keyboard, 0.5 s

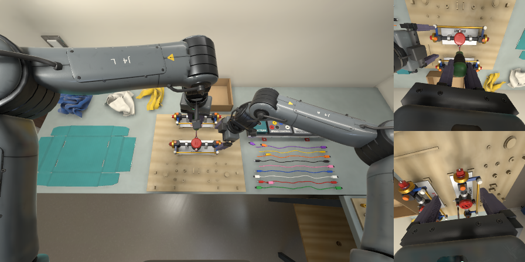R 102 629 247, -34 94 0, -1 0 -100, 94. L -2 488 268, 0 100 1, -99 0 16, 28. Base. Head 0 66. Camera 764, 0 91 41, 100 0 0

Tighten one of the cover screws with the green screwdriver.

L> f8 e2 x28
